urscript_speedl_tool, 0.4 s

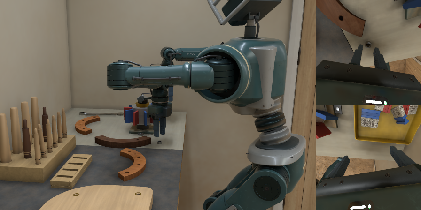R 50 408 1756, 0 100 0, -22 0 98, 110. L 11 485 1424, 0 100 -1, 59 1 81, 30. Base. Camera 1271, 0 25 97, 100 -1 0

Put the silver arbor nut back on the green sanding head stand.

speedl(in_tool([0.000, 0.000, 0.000, 0.00, 0.00, 0.00]), a=5) # right
rq_move(0) # right
speedl(in_tool([0.000, 0.000, 0.069, -0.02, 0.02, 0.00]), a=5) # left
rq_move(255) # left
set_base([0.000, 0.000, 0.000])
